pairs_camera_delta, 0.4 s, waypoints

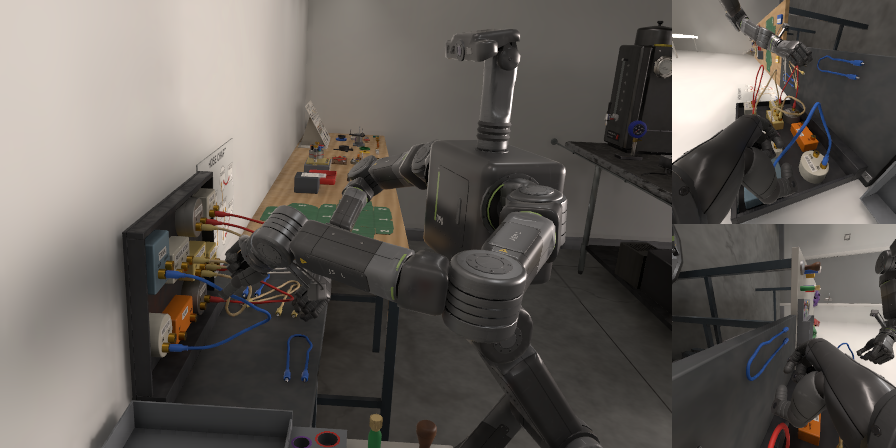R -94 217 1432, -70 71 -6, 37 29 -88, 9, tips 17 30 107, 18 65 108, 6 43 75, -10 40 67, -21 39 60. L -189 117 1063, -73 60 34, -21 28 -94, 13, tips 17 -27 106, 17 -67 108, 6 -43 74, -10 -40 66, -22 -39 60. Base. Camera 1513, 4 -95 -29

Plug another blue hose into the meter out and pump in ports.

R: position x=-5 y=+12 z=+9 rotation rx=+0.3 ry=+0.3 rz=-0.2 grip=-1 thumb thumb_x=+0 thumb_y=+0 thumb_z=+0 index index_x=+0 index_y=+0 index_z=+0 middle middle_x=+0 middle_y=+0 middle_z=+0 little little_x=+0 little_y=+0 little_z=+0 | L: position x=+2 y=+4 z=-2 rotation rx=+0.0 ry=+0.0 rz=-0.1 grip=+1 thumb thumb_x=+0 thumb_y=+1 thumb_z=+0 index index_x=+0 index_y=+0 index_z=+0 middle middle_x=+0 middle_y=+0 middle_z=+0 ring ring_x=+0 ring_y=+0 ring_z=+0 little little_x=+1 little_y=+0 little_z=+0 | base forward=+0 left=+0 turn_left=+0.0
